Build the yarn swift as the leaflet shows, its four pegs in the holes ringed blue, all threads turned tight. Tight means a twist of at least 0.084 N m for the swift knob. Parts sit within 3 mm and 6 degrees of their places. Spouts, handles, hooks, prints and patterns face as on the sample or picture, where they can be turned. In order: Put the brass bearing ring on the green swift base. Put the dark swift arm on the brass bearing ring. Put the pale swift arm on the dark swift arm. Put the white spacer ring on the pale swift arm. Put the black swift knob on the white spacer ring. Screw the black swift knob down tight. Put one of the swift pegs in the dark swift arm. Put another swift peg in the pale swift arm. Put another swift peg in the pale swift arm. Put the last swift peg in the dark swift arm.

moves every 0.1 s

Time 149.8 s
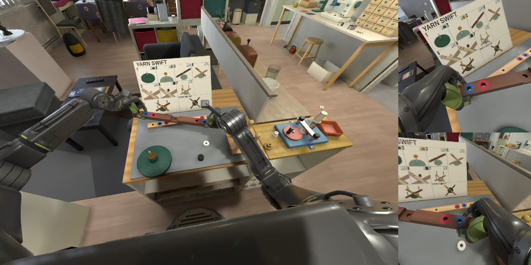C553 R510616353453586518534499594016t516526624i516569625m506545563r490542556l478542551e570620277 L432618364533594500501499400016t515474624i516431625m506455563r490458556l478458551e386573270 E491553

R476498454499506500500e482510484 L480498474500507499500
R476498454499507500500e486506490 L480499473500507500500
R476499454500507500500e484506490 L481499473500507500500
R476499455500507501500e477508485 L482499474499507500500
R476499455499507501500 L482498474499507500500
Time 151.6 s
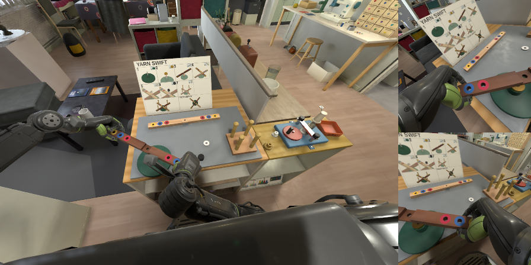C553 R482619303459586529557500582016t516526624i516569625m506545563r490543556l478542551e545627255 L411620334533594490473499404016t515474624i516431625m506455563r490458556l478458551e373568243 E491553

R503500500
hold
hold
R501502498501501500500e502500502 L501500500501501500500
R501505498e506500502 L501503500
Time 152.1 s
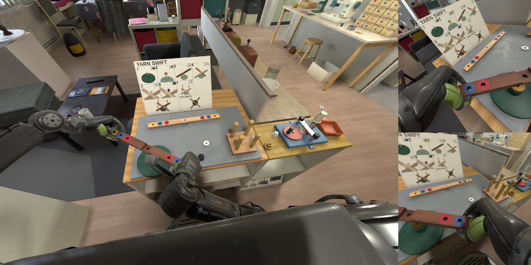C553 R482619303459586530558499582016t516526624i517569625m506545563r490543556l478542551e546627256 L412621335533594490473500404016t515474624i516431625m506455563r490458556l478458551e373568243 E491553

R502508499501501500500e506501497 L501506499
R502509499e505502490 L501508499
R502510499e503502487 L501509499
R501509499e503502487 L501509499
R501510499e503502487 L501510499
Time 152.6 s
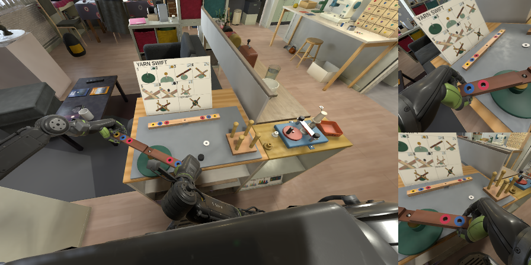C553 R482624303459586531558499581016t516526624i517569625m506545563r490543556l478542551e549628251 L412625335533594491472500404016t516474624i516431625m506455563r490458556l478458551e374570244 E491553

R502510499e503501488 L501509500
R502509499 L501509500
R502508499 L501507499
R501506499 L501505499
R501504499 L501504499501500501500
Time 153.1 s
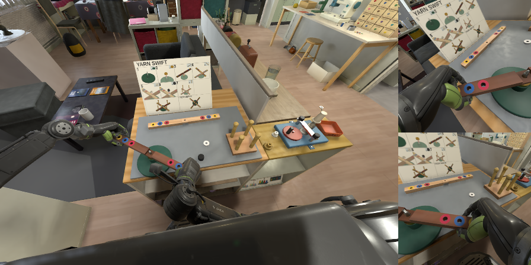C553 R482630303459586531558499581016t516526624i517569625m506545563r490543556l478542551e551628247 L412631335533594491472500404016t516474624i516431625m506455563r490458556l478458551e374572244 E491553

hold
hold
hold
R501500500t502510498i500489498 L501499500t501490498i501511498
Rt499500500i500499500 Lt499500500i500501500
Rt500498500i500502500 Lt500502500i500498500
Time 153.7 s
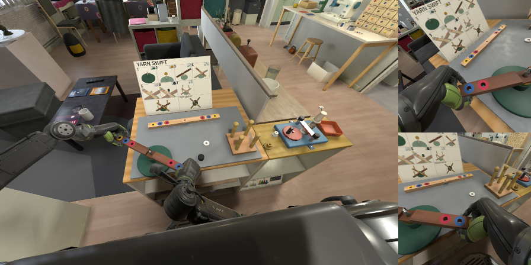C553 R482631303459586531558499581017t516525624i516569626m506545563r490543556l478542551e552628247 L412632335532594491472500404017t516474624i516430626m506455563r490458556l478458551e374572244 E491553

Rt501496500i501504500 L501499499t500504500i500496500
Rt500490500i500510500m500499503r500499502l500499501 Lt500511500i500490500m500501503r500501502l500501501
R502498500t500486500i500514500m500499507r500500504l501497503 L501498499t500515500i500487500m500501506r500503503l501502505
R503490504500497500500t499489500i499510500m500499509r500499505l500499504 L503490500500498500500t500511500i500491500r500501506l500501504
R506483512500493500500i499504499r500499503l501499503 L507482503500495500500m500500506r500501504l501502504
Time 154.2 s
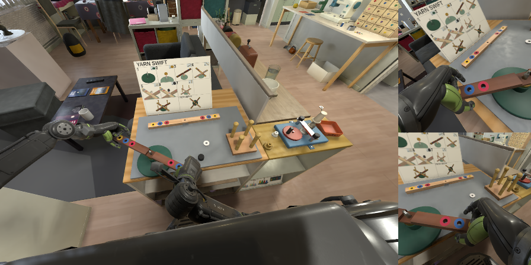C553 R483628304458586529556499583038t515511624i516584626m506544570r490542560l478540554e552628248 L412629335532594492475501403038t515490624i515417626m506456569r490460560l478460555e374572244 E491553

R513487527500490500500m500500505r500497504l500501504 L516480511499492500500m500501505r500500503l500501504
R519496541500488500500i499500500r500498504l501499504e525497529 L526484518499490500500m500501505r500500502l501501504
R521500548500487500500l501499504e531494532 L532492523500490500500r500500502l500499503
R521501549500488500500r500500502e530492531 L532499524500491500500r500500502l501500502
R520501548501488500500r500500502e530490529 L532503523500490500500r500500502l500500501
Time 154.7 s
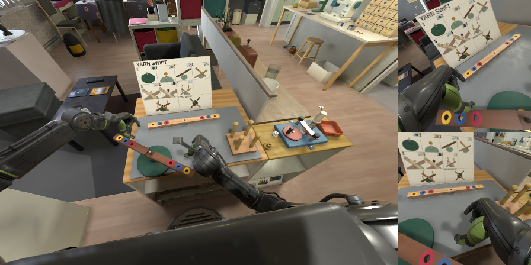C553 R492627327453586519536499593039t515510624i515584626m506544574r490540565l479539559e564626263 L426625347533594497492499400038t515490624i515417626m506457574r490460564l479461559e377573253 E491553

R520501547501488500500e529488528 L532506522500490500500r500500502
R521501547500488500500e528485527 L532507522501490500500r500500502
R521501547500488500500e526483527 L531508523500490500500
R521502547500488500500e523482527 L531509523500490500500
R520503547500488500500e519481526 L532509522500491500500
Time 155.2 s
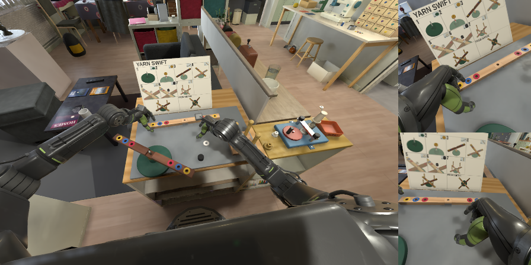C553 R502628354451587507514499599039t515510624i515584626m506544574r490540566l479539559e578617278 L443630360533594503510500401038t515490624i515417626m506457574r490460566l478461560e387580267 E491553

R520504548500488500500e515480526 L532509522500491500500
R520506547500488500500e511479526 L531509522501490500500
R520509547500488500500 L531510522501490501500
R520511546501489500500 L530509521500491501500
R518513543501489500500 L529508520500491500500
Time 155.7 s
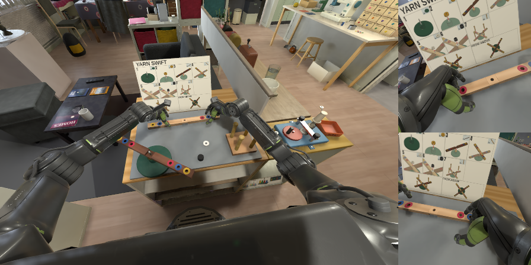C553 R513632380450586496492499600039t515510624i515584626m506544574r490540566l479539559e582606292 L459636373532594509528499404038t515490624i515417626m506457574r490460566l478461560e404587280 E491553

R516514538500490500500 L526508519500492500500
R512513529500492500500 L520506514500494500500
R507511519500494499500 L514503510501495500500
R503506509501497499500 L507501505
hold
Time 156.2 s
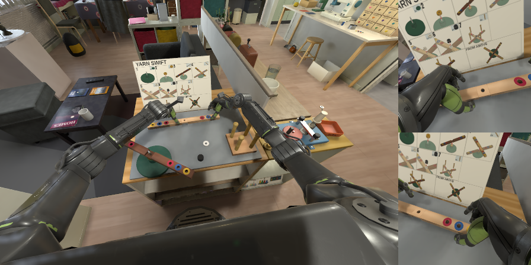C553 R518637391451586491481499598039t515510624i515584626m506544574r490540566l479539559e577599301 L467639379531594512536500407038t515490624i515417626m506457574r490460566l478461560e417589286 E491553

hold
L500499498
hold
L500499499
R499499499 L499499499
R498499499
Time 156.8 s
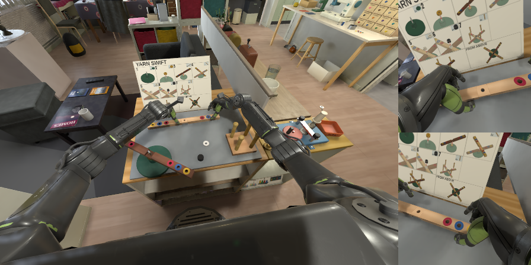C553 R518638392451587491481499598039t515510624i515584626m506544574r490540566l479539559e577599301 L467639379531594512536500407038t515490624i515417626m506457574r490460566l478461560e417589287 E491553

hold
L499499499
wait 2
R500503499t500505500i500496500 L499503499t500495500i500504500
R500509499 L499508499
R499514499499500500500i500496500 L499514500i500504500
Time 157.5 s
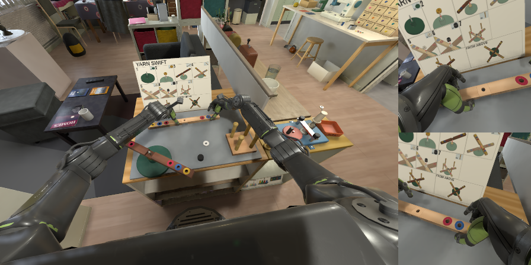C553 R517640392451587491481499598034t515513624i515581626m506544574r490540566l479539559e576599301 L467641379531594512536500407034t515487624i516420626m506457574r490460566l478461560e417590286 E491553

R499516500t500504500i500495500 L499517500t500496500i500505500e506503501
R499513500i500495500 L500515499t500496500i500505500
R500509499t500504500i500495500 L500509499i500505500
R500504498t500504500i500494500 L500504498t500496500i500506500
Rt500504500i500494500 Lt500496500i500506500
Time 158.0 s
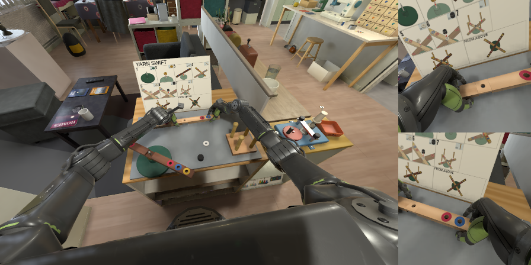C553 R517646392451587490481500598027t515517624i515575626m506544574r490540566l479539559e574600301 L467648379531594512536500407026t515482624i516426626m506457574r490460566l478461560e419592286 E491553

Rt500504500i500494500 Lt500496500i500506500
Rt500504500i500494500 Lt500496500i500506500
Rt500504500i500494500 Lt499496500i499501500
Rt500504500i500493500 Lt499499500
Rt500504499i501494498r500500499 Lt500493499i500509498m500500499r500500499
